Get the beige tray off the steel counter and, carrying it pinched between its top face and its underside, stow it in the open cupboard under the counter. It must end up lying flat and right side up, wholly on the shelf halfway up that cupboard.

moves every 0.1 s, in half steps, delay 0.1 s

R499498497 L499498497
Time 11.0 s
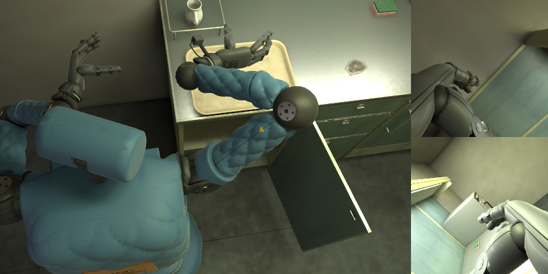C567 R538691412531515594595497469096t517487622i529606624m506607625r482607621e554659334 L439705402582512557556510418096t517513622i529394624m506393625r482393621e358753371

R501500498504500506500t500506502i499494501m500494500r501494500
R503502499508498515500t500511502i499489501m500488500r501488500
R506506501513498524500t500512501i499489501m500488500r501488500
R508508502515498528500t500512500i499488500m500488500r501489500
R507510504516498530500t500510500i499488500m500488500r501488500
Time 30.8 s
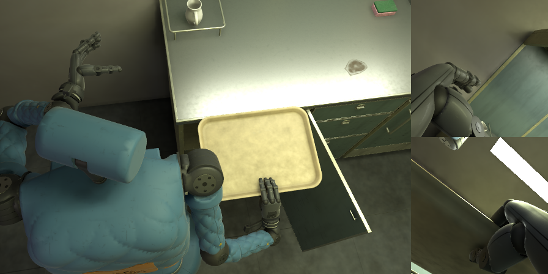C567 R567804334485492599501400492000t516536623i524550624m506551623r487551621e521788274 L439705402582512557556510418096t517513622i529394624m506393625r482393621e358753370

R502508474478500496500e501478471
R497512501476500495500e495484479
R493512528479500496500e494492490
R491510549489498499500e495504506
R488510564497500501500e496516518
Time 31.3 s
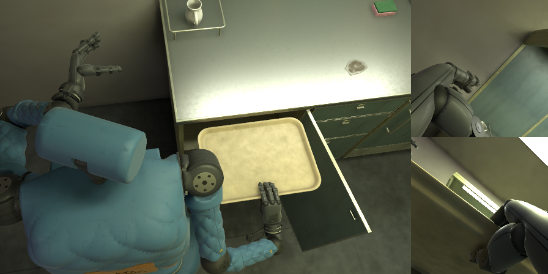C567 R566809337484514598498401514000t516536623i524550624m506551623r487551621e520784269 L439705402582512557556510418096t517513622i529394624m506393625r482393621e358753370

R488508579t508538480m500495497e495524529
R485508589503500499500e496528538
R484508595505500498500e501530547
R483512597509500500500e503534557
R483514597514500503500e503536571
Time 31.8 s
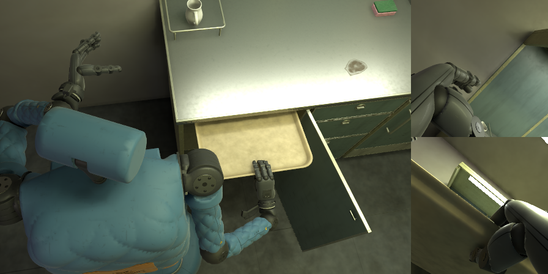C567 R562814362485514598498401514000t517536623i524550624m506551623r487551621e520792280 L439705402582512557556510418096t517513622i529394624m506393625r482393621e358753371

R483516597517500502500e506536581
R481512600517500502500e508532587
R483508597516500504500e506526586
R486504582513500502500e506520577
R489502562511500501500e504510560
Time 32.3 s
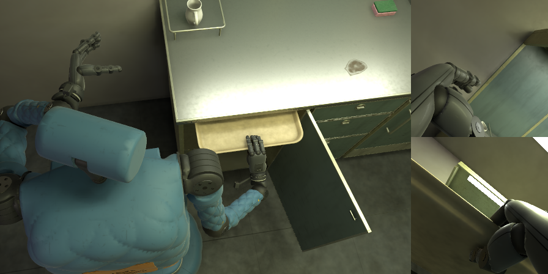C567 R558818389485502599500400502000t517536623i524550624m506551623r487551621e522800302 L439705402581513557556510418096t517513622i529394624m506393625r482393621e358753370

R493498532e505504534
Re501502512
hold
hold
Rm500496498r500494497
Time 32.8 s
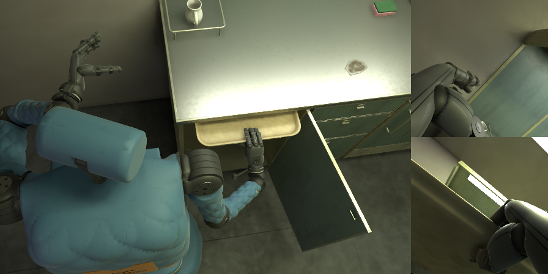C567 R558818393485501599500400501000t517536623i524550624m506551623r487551621e523801305 L439705402582512557556510418096t517513622i529394624m506393625r482393621e358753371

hold
R499498497 L497500496e505512498
R499504497 L502504496e544556493
R498512499e509514496 L501514498e606620475
R498520499e512522490 L496530504e593616475
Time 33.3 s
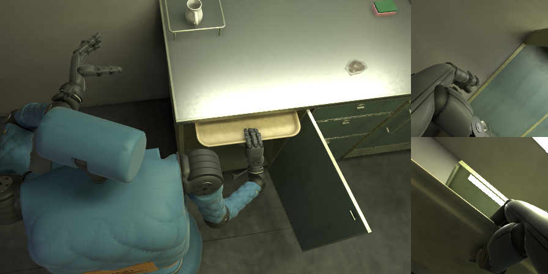C567 R557820393485501599501400501000t517536623i524550624m506552623r487551621e524802305 L439707402582512556555510417096t517513622i529394623m506393625r482393621e370766368

R499530497e509532496 L494542508498498499500e537574489
R498534499e507536499 L493548510496500498500e506554501
R496542498e507540504 L495558511496500498500e498558499
R499548497e509540509 L496566513496500498500e494564495
R499546497e507540508 L496562512496500500500e495560497
